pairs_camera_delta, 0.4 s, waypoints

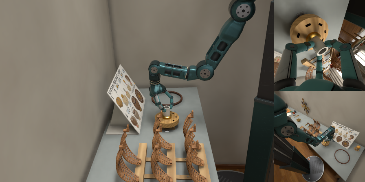R 163 100 1467, 42 90 -6, 47 -27 -84, 35, tips 0 -25 150, 22 13 152, -23 13 151. Base. Camera 855, -7 -89 -44

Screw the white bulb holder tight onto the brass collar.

position x=+1 y=-1 z=-1 rotation rx=+0.6 ry=+10.9 rz=+5.5 grip=-15 thumb thumb_x=+0 thumb_y=+22 thumb_z=-10 index index_x=-31 index_y=-17 index_z=-20 middle middle_x=+29 middle_y=-16 middle_z=-18
